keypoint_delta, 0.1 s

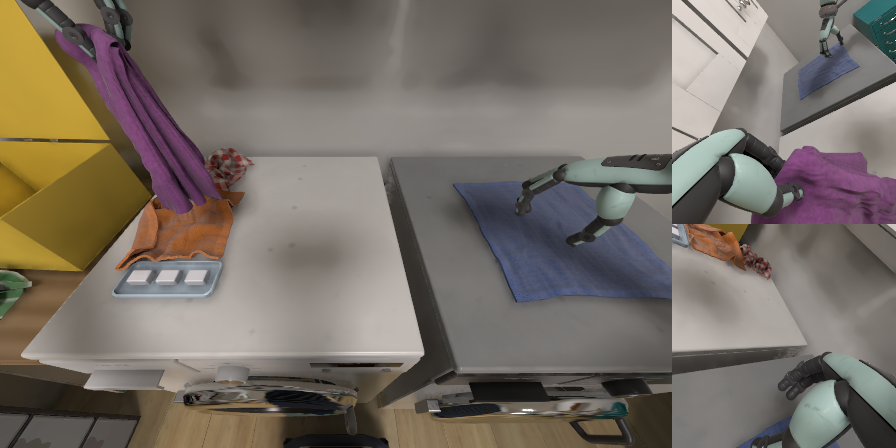R 285 220 205, 0 100 0, -50 0 87, 51, tips 12 8 104, 18 71 105, 3 71 105. L -245 49 294, 0 100 0, -86 0 -50, 2, tips 15 -34 104, 16 -49 105, 4 -47 104. Base. Head 0 30. Camera 461, 0 74 68, 100 0 0

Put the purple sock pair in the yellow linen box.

R500500500502500496498500504t500500500i500500500m500500500 L500500500505500502497500498t503470483i500522489m500509495 B500501500
